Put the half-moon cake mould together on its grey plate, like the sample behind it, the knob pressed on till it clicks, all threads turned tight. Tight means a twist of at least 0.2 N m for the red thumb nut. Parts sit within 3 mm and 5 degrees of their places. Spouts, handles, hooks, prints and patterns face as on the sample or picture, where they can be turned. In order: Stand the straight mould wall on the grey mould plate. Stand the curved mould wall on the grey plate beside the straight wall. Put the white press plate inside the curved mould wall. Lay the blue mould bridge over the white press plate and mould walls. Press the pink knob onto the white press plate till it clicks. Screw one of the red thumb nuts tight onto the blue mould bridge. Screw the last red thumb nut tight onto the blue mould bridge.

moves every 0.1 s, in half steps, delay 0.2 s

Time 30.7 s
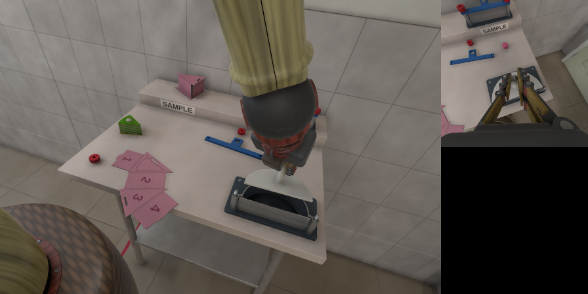C540 R543589342536580549582498443014e468443288

R497514499
R496502501500500500500
hold
hold
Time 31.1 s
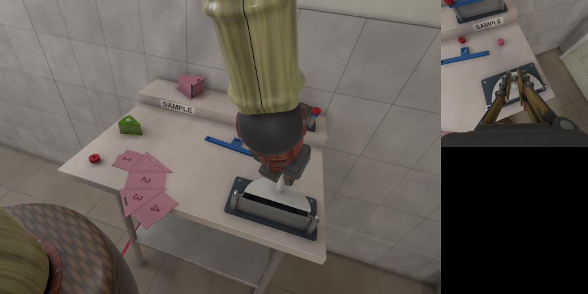C540 R544595341538580547581497441014e473447291

hold
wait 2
R496504498
R494510499499498498500
R496514501
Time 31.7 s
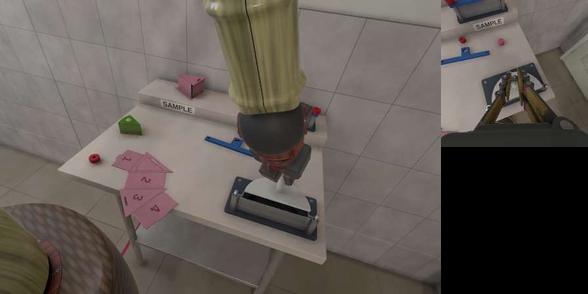C540 R544595341537580548581497441014e473447291

R498514501
R499514503
R498514501
R496520498504500499500
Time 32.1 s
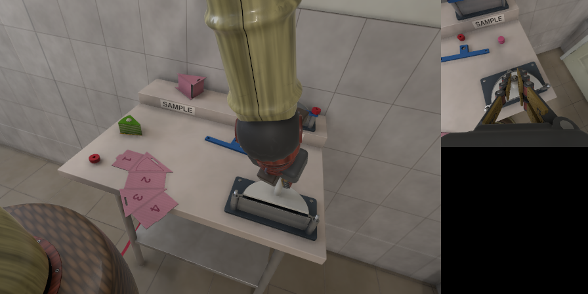C540 R544599342537580547581496442014e476450292

R497526495509500496500
R497534492511500495500
R496536491509500496500
R496530493506500498500
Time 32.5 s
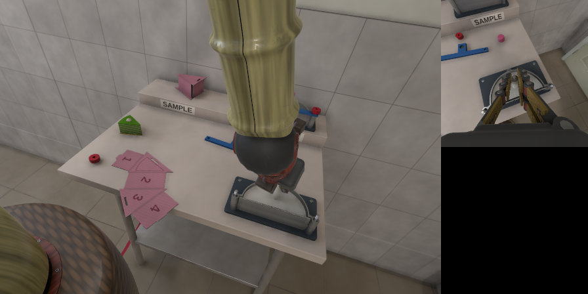C540 R544603342538578550582497442014e479453292

R496520498
R497512499502500499500
R494508499
R497502499
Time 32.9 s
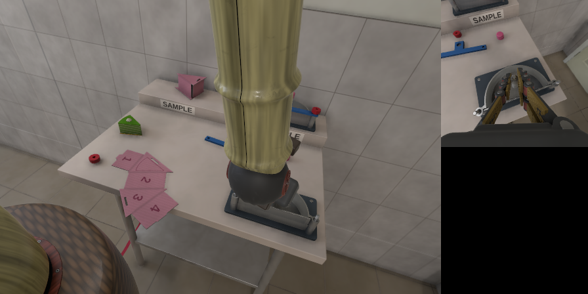C540 R544610340539575554582499442014e486459293

hold
hold
R497500499500500500513
hold
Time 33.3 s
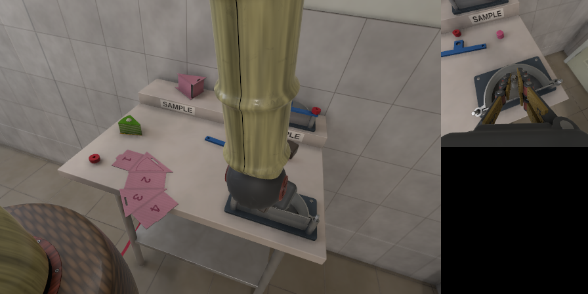C540 R544611340539574554582499442014e487460293

hold
hold
hold
hold
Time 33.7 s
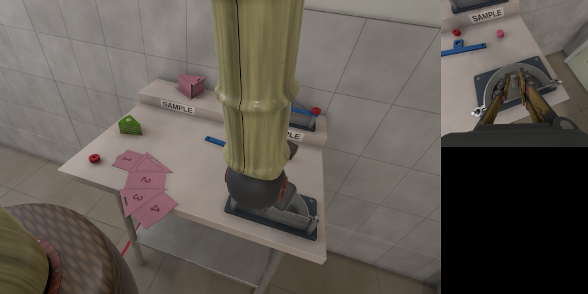C540 R544612341539574554582499442024e487460293

hold
hold
R493486493
R488472486
R479450473
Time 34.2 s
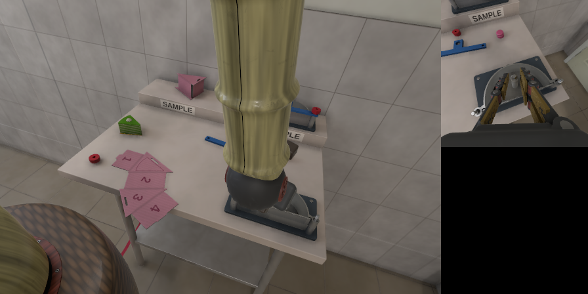C540 R544612340539574554582499442027e487460293

R470436467498496501500
R465428473497484502500
R465434487495470503523
R468450507491456504500
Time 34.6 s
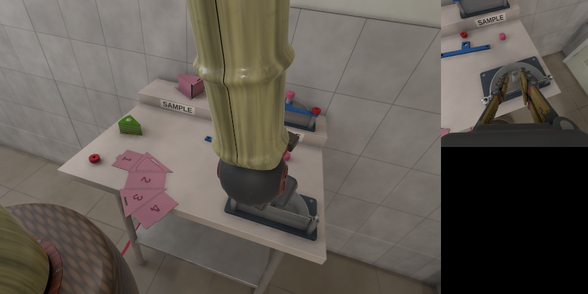C540 R538599335537575555584499446027e476450286

R474468522487444506500
R477482535486438505500
R481494540486438505500
R481500544487438502500
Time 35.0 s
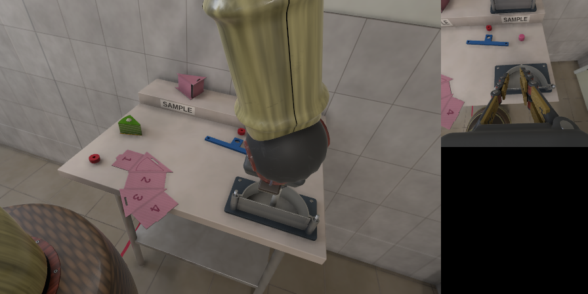C540 R533592338514580558598499479028e474445285

R484504547486438500500
R488508549487438499500
R489510551488438496500
R489512551489438495500
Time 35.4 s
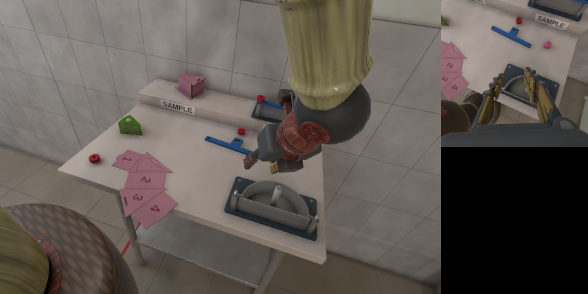C540 R531593347491585551598499518050e479447290

R489510551488438493500
R490510550490440492500
R490510550491440490500
R489512548491440490500
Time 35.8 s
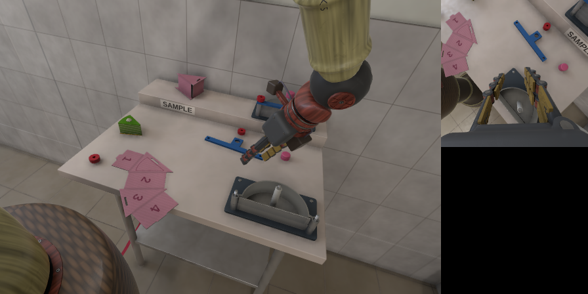C540 R529596359473590533577500564050e486454304

R490510550492440488500
R491512552495440489500
R491512552497440488500
R492512549497440488500
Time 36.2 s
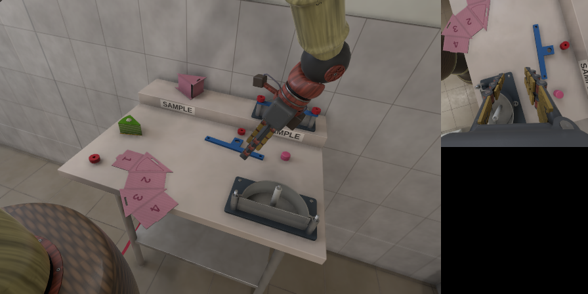C540 R528599368469594517547500588050e488459313

R493510551498440487500
R493510551500440486500
R493510551502440484500
R493510551503438486500
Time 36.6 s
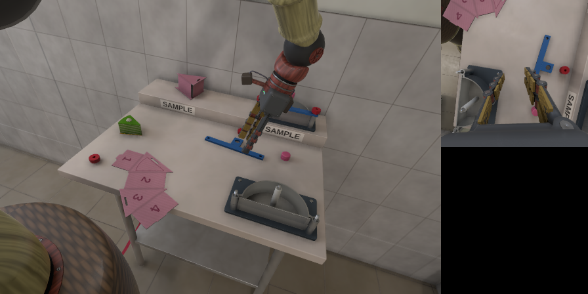C540 R527602379474596501504500600050e487464324

R493510551504438488500
R493512551505440487500
R495512549508440487500
R496510551509440489500
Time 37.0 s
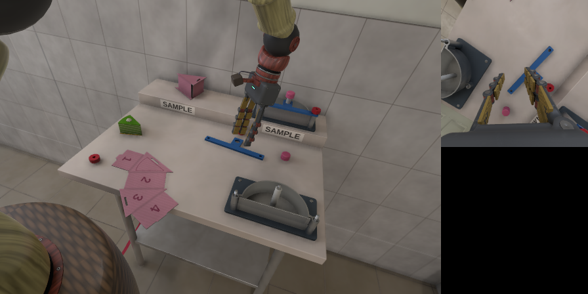C540 R526605390484599493460500592050e483468334

R496510551509440489500
R495510547510446491500
R495508542510452493500
R497504531508460494500
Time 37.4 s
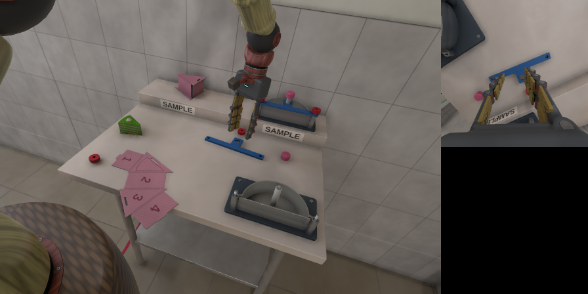C540 R525608402495600495425500566050e479471340

R497504524507470496500
R497502514505480497500
R500500507504488499500
R501496502
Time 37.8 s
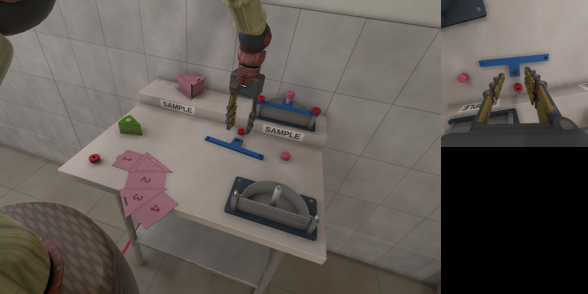C540 R524610408500600499410500544050e477472343

hold
hold
hold
hold
hold
